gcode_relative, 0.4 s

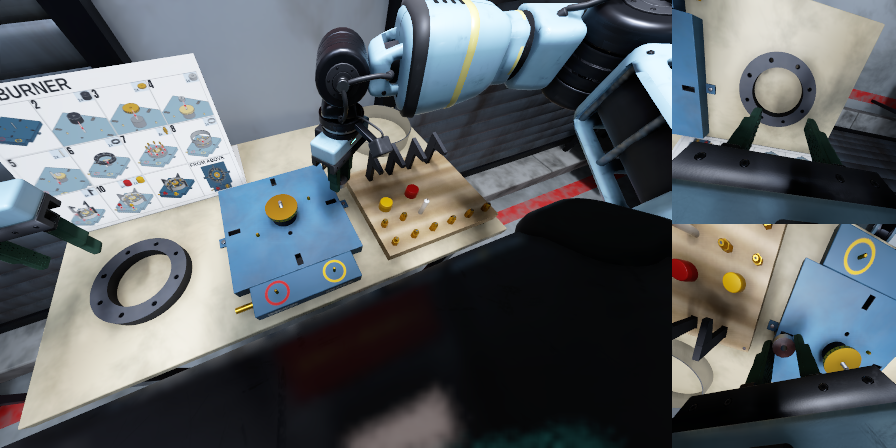R 487 -157 99, 0 0 -100, -56 83 0, 29. L 475 304 134, 0 1 -100, 0 100 1, 60. Base. Head -22 58. Camera 186 -26 448, 49 -20 -85, -37 -93 0

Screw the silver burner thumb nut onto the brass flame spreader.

T1 G91 G1 X15.4 Y90.6 Z1.3 A0.1 B0.2 C10.9 S0.2
